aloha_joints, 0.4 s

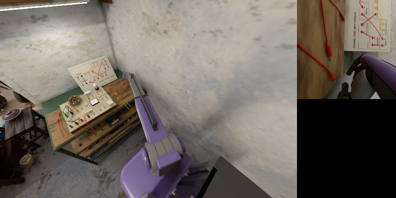R joints 23 79 297 23 -23 -85, 922 -360 909, 38 -61 -70, 87 49 5, 6, tips 17 30 104, 18 66 105, 6 36 87, -9 32 78, -18 32 70. Torso joints 697. Base. Head -42 50. Camera 15 118 1673, 48 -43 -76, -67 -74 0
[0.407, 1.387, 0.297, 0.406, -0.409, -1.477, 0.07, 0.017, 0.030, 0.104, 0.018, 0.066, 0.105, 0.006, 0.036, 0.087, -0.009, 0.032, 0.078, -0.018, 0.032, 0.070, 0.697, 0.000, 0.000, 0.000, -0.734, 0.866]

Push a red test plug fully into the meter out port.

[0.408, 1.379, 0.298, 0.427, -0.403, -1.501, 0.06, 0.017, 0.030, 0.104, 0.018, 0.066, 0.105, 0.006, 0.036, 0.087, -0.009, 0.032, 0.078, -0.018, 0.033, 0.071, 0.697, 0.000, 0.000, 0.000, -0.734, 0.866]
